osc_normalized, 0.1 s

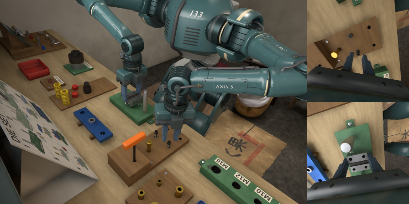R 356 -4 61, 0 0 -100, -100 1 0, 56. L 405 251 68, 0 0 -100, -83 56 0, 26. Base. Camera 796 547 573, -57 -55 -61, -74 67 7

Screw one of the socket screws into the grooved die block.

[-0.003, 0.004, -0.007, 0.003, -0.002, -0.010, 0.17, 0.000, 0.000, 0.000, 0.000, 0.000, 0.000, 0.53, 0.000, 0.000, 0.000]
